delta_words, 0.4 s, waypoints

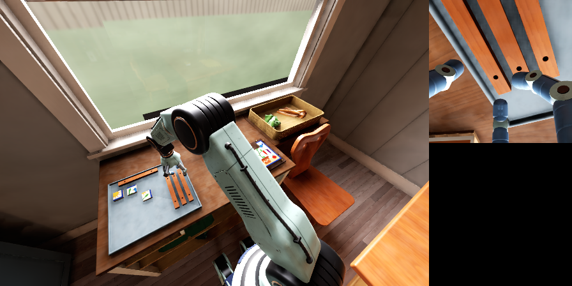R -203 652 427, 8 100 4, -88 5 47, 50, tips 0 -53 146, 20 11 147, -20 12 147. Base. Camera 717, 0 72 69, 100 0 0

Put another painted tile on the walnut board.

R left 143 down 9 near 42 tipnear 1 cw 21 tipleft 4 close 1t500500500i500500500m500501500
